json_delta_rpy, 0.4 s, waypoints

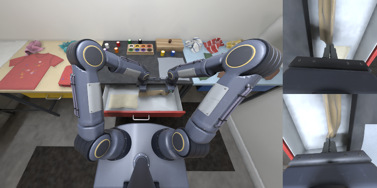R 438 -201 783, 6 0 -100, 100 -1 6, 2. L 439 -11 783, 6 0 -100, -100 1 -6, 2. Base. Head 0 60. Camera 40 -1 1427, 50 0 -87, 0 -100 0

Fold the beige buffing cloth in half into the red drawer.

{"right": {"position": {"x": -33.8, "y": -0.1, "z": -30.5}, "rotation": {"roll": 0.0, "pitch": 0.6, "yaw": 0.0}, "grip": 0.00}, "left": {"position": {"x": -33.3, "y": 0.0, "z": -30.6}, "rotation": {"roll": 0.0, "pitch": 0.5, "yaw": 0.0}, "grip": 0.00}, "base": {"forward": 0.0, "left": 0.2, "turn_left": 0.0}}
